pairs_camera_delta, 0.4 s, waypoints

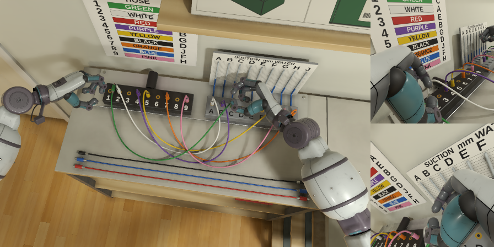R 150 -87 1044, -91 1 42, 15 -93 34, 3, tips 24 42 133, 27 76 135, 9 54 93. L -288 -91 1073, 59 28 76, -55 82 13, 9, tips 24 -37 133, 26 -79 136, 8 -54 92. Base. Camera 1094, -1 -35 -94

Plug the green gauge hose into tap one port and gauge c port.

R: position x=+0 y=+0 z=+0 thumb thumb_x=+0 thumb_y=-1 thumb_z=-1 index index_x=+0 index_y=+1 index_z=+0 middle middle_x=+0 middle_y=+0 middle_z=+0 | L: position x=+2 y=+24 z=+13 rotation rx=+18.5 ry=-9.2 rz=+14.3 grip=-1 thumb thumb_x=+0 thumb_y=+0 thumb_z=+0 index index_x=+0 index_y=+0 index_z=+0 middle middle_x=+0 middle_y=+0 middle_z=+0
